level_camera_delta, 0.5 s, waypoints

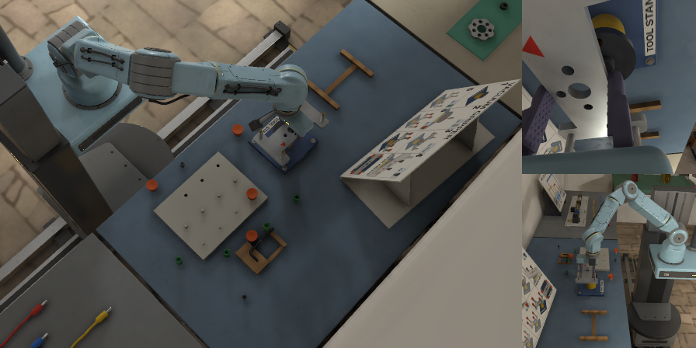R 86 1469 737, -1 100 1, -71 -1 70, 51. Base. Camera 2387, 2 93 37, 100 -2 0

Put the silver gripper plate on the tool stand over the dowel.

R486509516500499499491 B500500500
